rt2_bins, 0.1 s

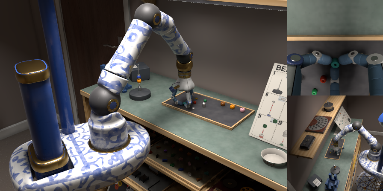R 494 162 9, 0 0 -100, 18 98 0, 16, tips 0 -16 132, 14 8 132, -14 7 132. Base. Camera -231 -987 694, 37 83 -42, 90 -43 -5

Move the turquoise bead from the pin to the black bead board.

0 128 128 136 128 128 128 212 128 128 128 128 128 128 128 128 128 128 128 128
